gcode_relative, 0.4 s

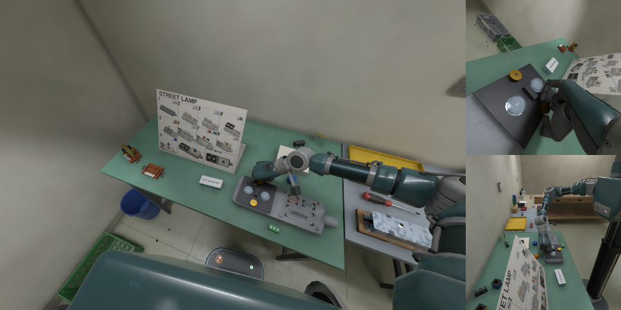R 424 -42 895, 5 2 -100, -10 99 2, 12, tips 7 28 106, 28 66 108, 7 45 69, -10 42 62, -21 41 56. Base. Camera 124 11 1510, 56 12 -82, 20 -98 0

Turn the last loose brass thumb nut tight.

G91 G1 X0.0 Y0.0 Z0.0 A0.0 B0.0 C0.0 S0.0
M100 (thumb) 10.1 14.0 -3.1
M100 (index) -7.2 -13.7 -4.1
